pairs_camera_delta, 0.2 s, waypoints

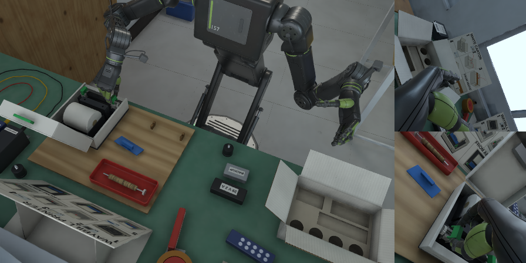R -316 -126 1210, -12 56 82, -38 73 -56, 12, tips 15 28 124, 15 64 125, 7 46 63, -10 43 56, -22 42 50. L 378 -27 923, -89 33 -32, -41 -89 22, 96, tips 15 12 123, 21 -106 124, 4 -106 125, -13 -107 122, -28 -104 102. Base. Camera 1004, 5 -61 -79

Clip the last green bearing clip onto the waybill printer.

R: position x=+1 y=+1 z=+0 grip=-12 thumb thumb_x=+1 thumb_y=+15 thumb_z=-4 index index_x=+2 index_y=-15 index_z=-5 middle middle_x=+0 middle_y=+0 middle_z=+0 ring ring_x=+0 ring_y=-1 ring_z=+0 little little_x=+1 little_y=+0 little_z=+0 | L: position x=+0 y=+0 z=+0 | base forward=+0 left=+0 turn_left=+0.0
